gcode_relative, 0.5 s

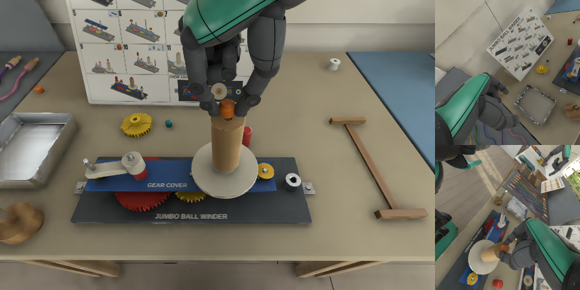R 389 -10 204, 1 -1 -100, 0 100 -1, 5, tips 17 32 124, 16 60 126, 7 45 65, -10 42 57, -22 41 52. L 422 444 304, -5 -9 -99, -90 44 0, 33, tips 15 -14 125, 15 -80 126, 6 -43 74, -10 -40 66, -21 -39 59. Base. Head 0 34. Camera 219 0 354, 61 0 -79, 0 -100 0

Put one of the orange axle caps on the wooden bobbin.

T1 G91 G1 X0.0 Y0.0 Z0.0 A0.0 B0.0 C0.0 S8.3
T1 M100 (thumb) 1.3 -9.0 2.2
T1 M100 (index) -0.9 9.0 1.6
T2 G91 G1 X0.0 Y0.0 Z0.0 A0.0 B0.0 C0.0 S32.8
